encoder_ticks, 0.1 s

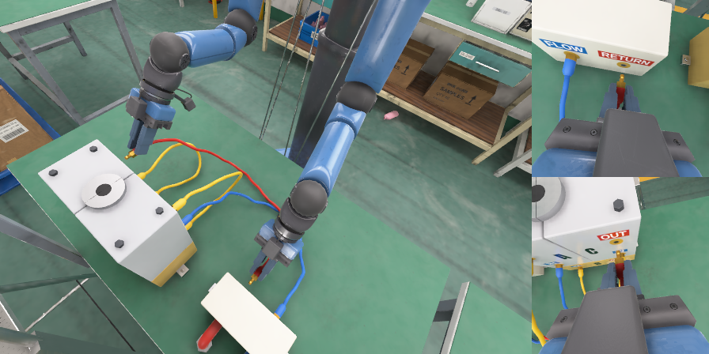R joints -24 21 90 -10 -72 15, 655 1 200, 64 10 -76, 16 -99 0, 15. L joints 21 7 83 10 -52 -15, 595 381 56, 63 10 -77, 16 -99 0, 15. Torso joints 805. Base. Camera 706 451 663, -41 -36 -84, -74 66 8
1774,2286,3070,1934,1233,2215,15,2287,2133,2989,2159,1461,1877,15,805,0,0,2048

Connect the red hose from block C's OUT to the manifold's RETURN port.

1774,2285,3071,1934,1232,2216,0,2287,2143,2975,2160,1464,1876,0,805,0,0,2048
